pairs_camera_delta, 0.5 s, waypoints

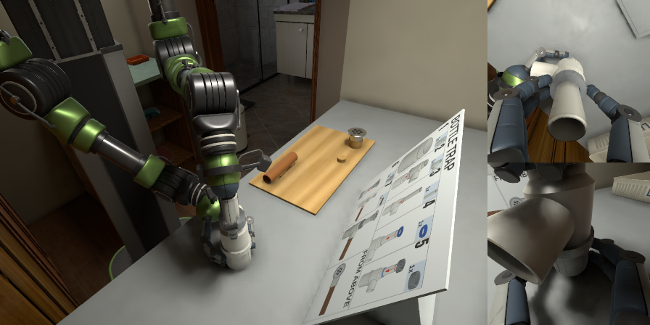R -16 188 619, 46 71 -53, -88 34 -32, 52, tips 0 -34 145, 12 34 146, -12 35 146. L -25 107 553, 9 80 59, 14 58 -81, 50, tips 0 34 146, 12 -33 146, -12 -33 147. Base. Camera 544, -10 -80 -59

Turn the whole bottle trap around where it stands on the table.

R: position x=+0 y=+0 z=-1 rotation rx=-0.1 ry=+0.2 rz=-0.1 grip=+16 thumb thumb_x=+0 thumb_y=-9 thumb_z=+0 index index_x=+0 index_y=+7 index_z=+0 middle middle_x=+0 middle_y=+6 middle_z=+0 | L: position x=+0 y=+0 z=+0 rotation rx=+1.7 ry=+13.1 rz=+9.6 grip=-18 thumb thumb_x=+0 thumb_y=-8 thumb_z=-2 index index_x=+0 index_y=+6 index_z=-1 middle middle_x=+0 middle_y=+7 middle_z=-1 | base forward=-1 left=+0 turn_left=+0.0
